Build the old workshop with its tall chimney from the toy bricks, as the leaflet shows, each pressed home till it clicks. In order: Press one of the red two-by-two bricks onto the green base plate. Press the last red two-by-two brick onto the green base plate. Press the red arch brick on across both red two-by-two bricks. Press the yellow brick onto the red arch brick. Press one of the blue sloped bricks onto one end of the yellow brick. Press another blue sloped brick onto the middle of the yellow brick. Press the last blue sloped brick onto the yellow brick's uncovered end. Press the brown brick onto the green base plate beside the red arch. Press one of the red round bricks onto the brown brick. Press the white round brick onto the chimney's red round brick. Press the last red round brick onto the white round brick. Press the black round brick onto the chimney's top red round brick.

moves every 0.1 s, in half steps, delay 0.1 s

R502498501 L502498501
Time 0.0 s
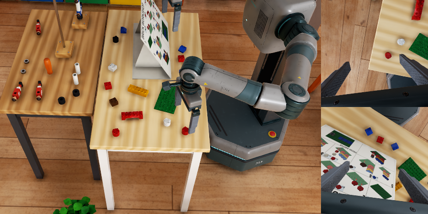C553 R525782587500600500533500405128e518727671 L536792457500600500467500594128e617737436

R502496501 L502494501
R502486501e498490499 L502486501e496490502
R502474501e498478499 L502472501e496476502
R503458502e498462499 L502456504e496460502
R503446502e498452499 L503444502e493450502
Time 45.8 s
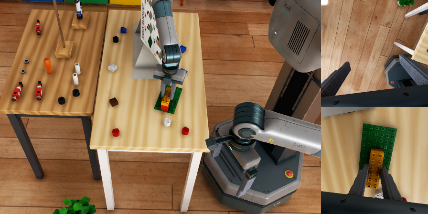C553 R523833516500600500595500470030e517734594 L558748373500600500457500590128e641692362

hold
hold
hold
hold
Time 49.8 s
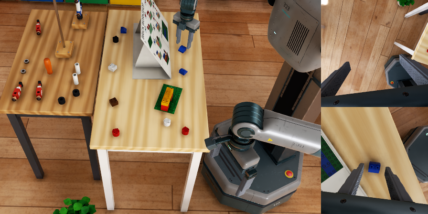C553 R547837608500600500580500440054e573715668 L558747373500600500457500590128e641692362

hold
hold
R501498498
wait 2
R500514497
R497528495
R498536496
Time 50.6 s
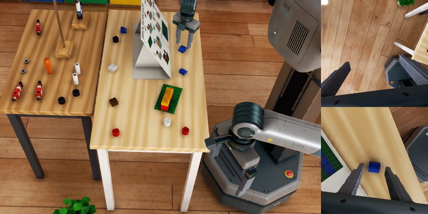C553 R547838607500600500580500440054e573715668 L558747373500600500457500590128e641692362

R498534496
R503522500
R503512500
hold
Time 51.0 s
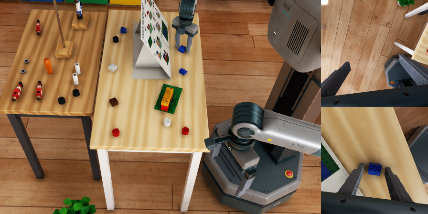C553 R546843607500600500580500440054e568718665 L557747373500600500457500590128e641692362

R500500500500500500460
R500498500500500500460
R500498500500500500466
hold
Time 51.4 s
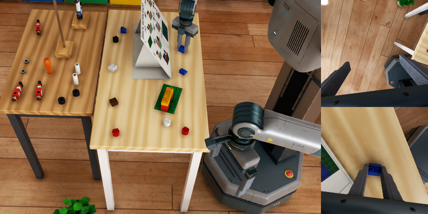C553 R546844607500600500580500440030e568718665 L557747373500600500457500590128e641692362

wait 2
R503480500
R502462497502504501500
R499436489502510501500
R496422476500518500500
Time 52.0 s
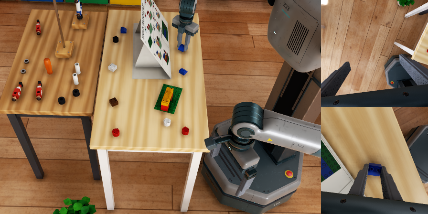C553 R546840606500600500579500439030e569717666 L557747373500600500457500590128e641692362

R490426454500536500500
R485440432500554500500
R480458415500568500500
R476470405500576500500e421524455
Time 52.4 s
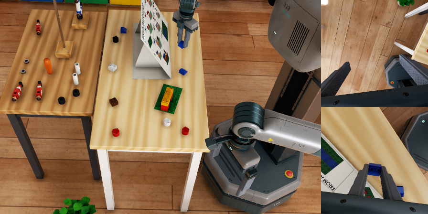C553 R544829599500600500564500423030e570716667 L558747373500600500457500590128e641692362

R476478402500580500500e413522446
R477480400500582500500e407522434
R477482400500582500500e408520430
R477484400497582500500e413520423
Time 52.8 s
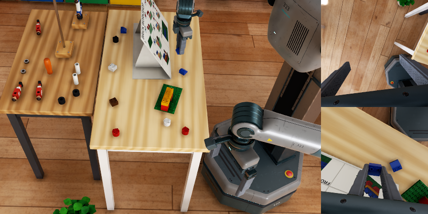C553 R540825583500600501524501403030e557720658 L557748373500600500457500590128e641692362

R477484400497582500500
R476484402499582502500
R476484402500582500500
R477486400500582500500
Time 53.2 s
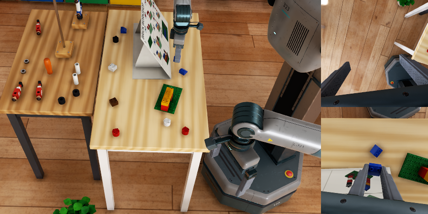C553 R536823566500600500478500402030e544723646 L557747373500600500457500590128e641692362

R475486399497582500500
R475486399499582502500
R477486400499582502500e442520409
R477486400500582500500e445518405
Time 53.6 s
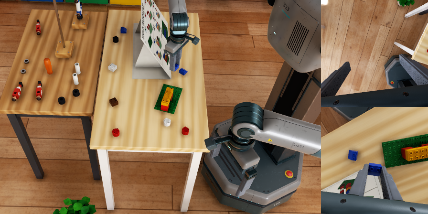C553 R532821550500600500436500423030e533727632 L557747373500600500457500590128e641692362

R476486402499582502500e450516405
R476486402499582502500
R476486402499582502500
R476488402497582500500
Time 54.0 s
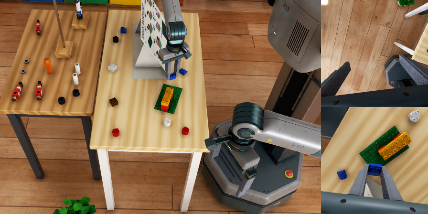C553 R527819533500600500408500460030e524730617 L558748373500600500457500590128e641692362

R476490402497582500500
R477494403499580502500
R478504411500572500500
R483516425500562500500e485524419
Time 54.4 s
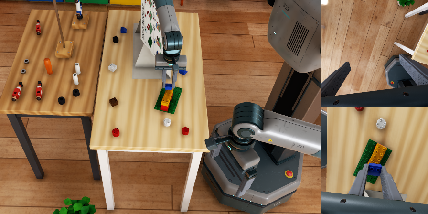C553 R524818519500600500400500500030e519733602 L558747373500600500457500590128e641692362

R487528449499542502500
R494534472499526502500
R497528490
hold
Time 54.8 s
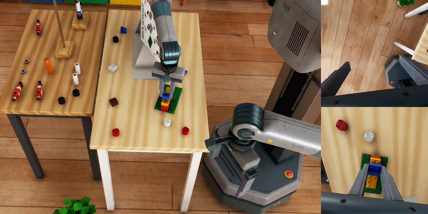C553 R521822508500600500404500529030e517737592 L558748373500600500457500590128e641692362

R500504500
hold
hold
R501504498
R500510497
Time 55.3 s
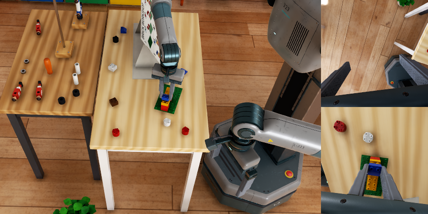C553 R521824508500600500405500530030e518739591 L558748373500600500457500590128e641692362

R500514497
R500514500
R500514500
R502514501
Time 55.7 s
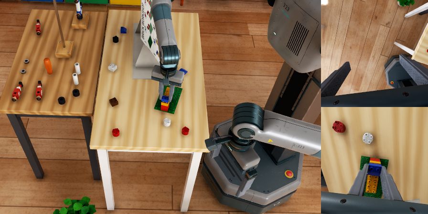C553 R521826507500600500405500530030e518740590 L558748373500600500457500590128e641692362

R502514501
R502518501
R500520503
R500524503
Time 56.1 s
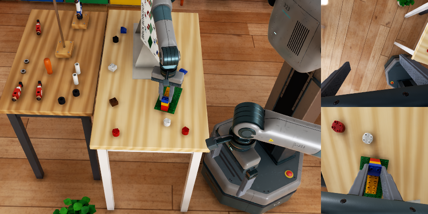C553 R521827507500600500405500530030e518740590 L558747373500600500457500590128e641692362

hold
R500522503
R500516503
R502510504
R502508504
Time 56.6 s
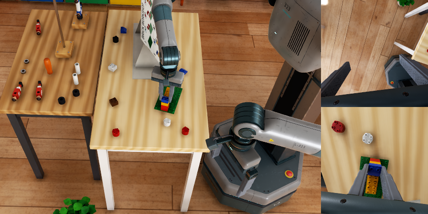C553 R521827507500600500405500530030e518741590 L558747373500600500457500590128e641692362

hold
hold
hold
R502498501
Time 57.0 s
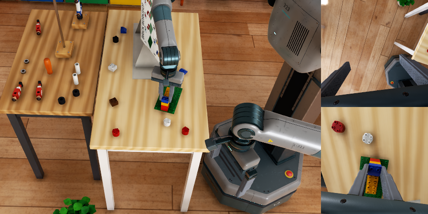C553 R521827507500600500405500530030e518741590 L558748373500600500457500590128e641692362

R502492501
R502488501
hold
R503496502
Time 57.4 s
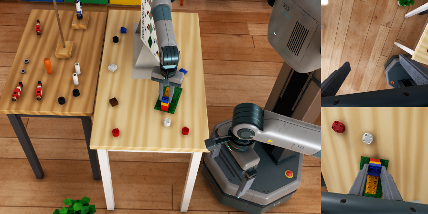C553 R521826507500600500405500530030e518740590 L557748373500600500457500590128e641692362

R503504502
R502508501
R500512503
R500514503
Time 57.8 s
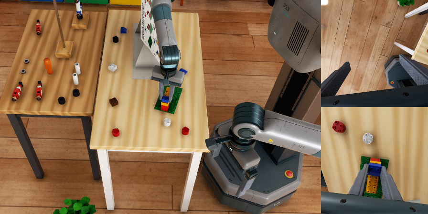C553 R521826507500600500405500530030e518740590 L558747373500600500457500590128e641692362

R500516503
R500520503
R500522503
hold
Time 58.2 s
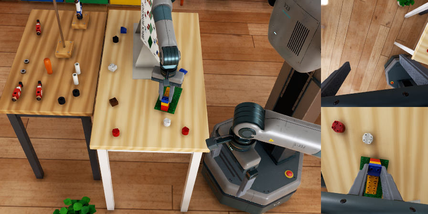C553 R521827507500600500405500530030e518741590 L558747373500600500457500590128e641692362

hold
R500516503
R500510503
R500508503
hold
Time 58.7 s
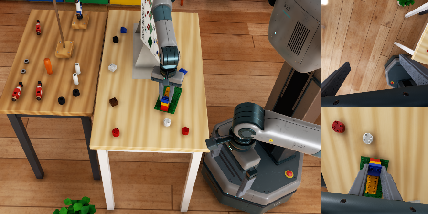C553 R521827507500600500405500530030e518741590 L558748373500600500457500590128e641692362

hold
hold
R500498503
R500490503
R500488503
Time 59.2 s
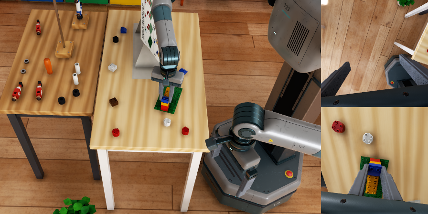C553 R521827507500600500405500530030e518741590 L558747373500600500457500590128e641692362

R502490501500498500500
R503496502
R503504502
R502508501
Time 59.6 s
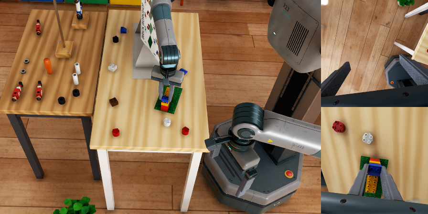C553 R520826507500600500405500530030e518740591 L557748373500600500457500590128e641692362

R502512501
R502514501
R502516501
R502520501
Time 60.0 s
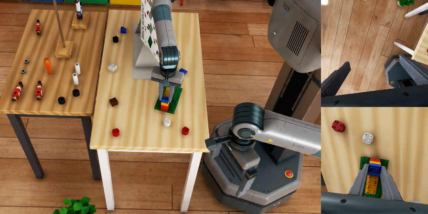C553 R521827507500600500404500529030e518741590 L558747373500600500457500590128e641692362

R502522501
hold
hold
R502516501
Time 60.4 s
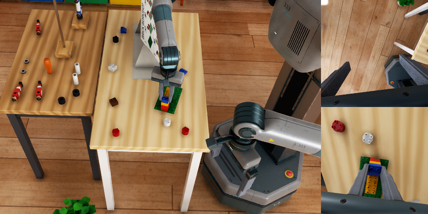C553 R521827507500600500404500529030e518741590 L558747373500600500457500590128e641692362

R502508501e500500500
Re500500500
hold
hold
R502498501
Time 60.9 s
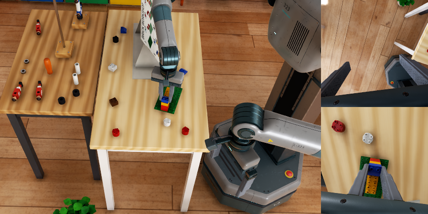C553 R521827507500600501404500529030e518740590 L558748373500600500457500590128e641692362

R502490501
R502488501
hold
R503496502
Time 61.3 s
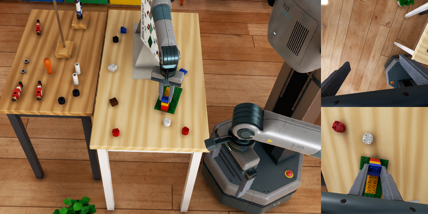C553 R520826507500600500404500529030e518740590 L557748373500600500457500590128e641692362

R502504501
R502510501
R502512501
R500514503
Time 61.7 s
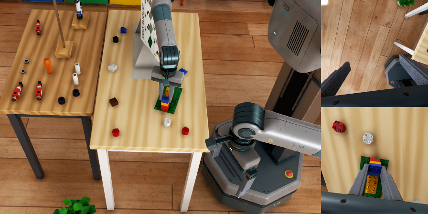C553 R521827507500600500404500529030e518740590 L558747373500600500457500590128e642692362

R500516503
R500520503
R500522503
hold
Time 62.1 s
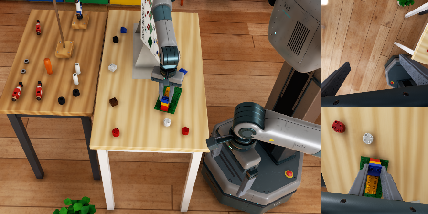C553 R521827507500600500404500529030e518741590 L558747373500600500457500590128e641692362

hold
R500516503
R502510504
R502508504
hold
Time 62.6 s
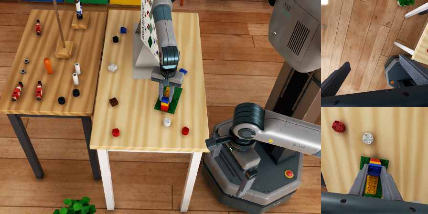C553 R521827507500600500404500529030e518741590 L558748373500600500457500590128e641692362

hold
hold
R500498503
R500490503
hold
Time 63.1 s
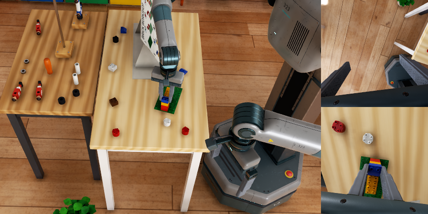C553 R521827507500600500404500529030e518741590 L558747373500600500457500590128e641692362

R502490501
R503496502
R503502502
R502508501
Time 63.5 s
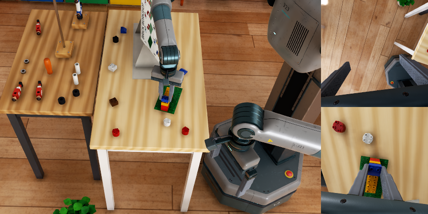C553 R520826507500600500404500529030e518740590 L558747373500600500457500590128e641692362

R502512501
R502514501
R502516501
R502520501
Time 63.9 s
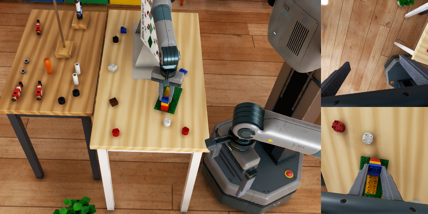C553 R521827507500600500404500529030e518741590 L558747373500600500457500590128e641692362

R502522501
hold
hold
R502508504
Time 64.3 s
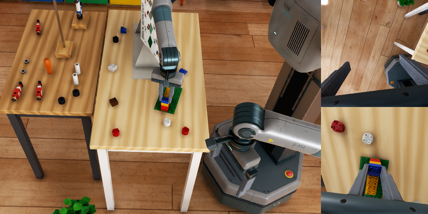C553 R521828507500600500404500529030e518741590 L558747373500600500457500590128e641692362

R502502504
R502500504
hold
hold
hold
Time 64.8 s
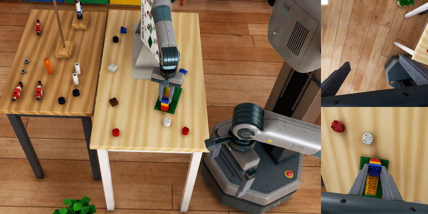C553 R521828507500600500404500529030e518741590 L557748373500600500457500590128e641692362

R503500502500500500524
hold
hold
hold
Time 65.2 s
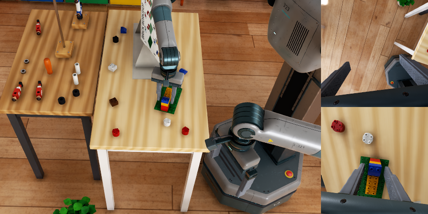C553 R521828507500600500404500529054e518741590 L558747373500600500457500590128e641692362

R500488503
R499472502500502500500
R491458508500504500500e493472505
R481452518500510500500
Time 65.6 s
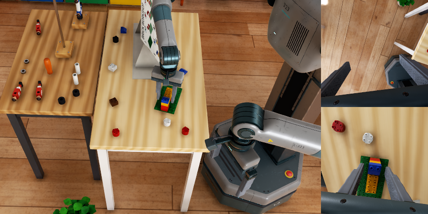C553 R520826507500600500405500530054e518741591 L558747373500600500457500590128e641692362

R460454537500518500500
R436462559500530500500
R414472577500538500491
R401484587500542500500
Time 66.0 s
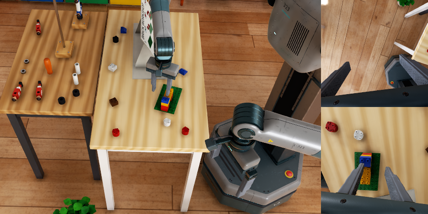C553 R513819513500600500409500541050e518735596 L558748373500600500457500590128e641692362

R397496592500540500500
R394508595500536500500
R396518593500532500500
R396526593500528500500e512498533
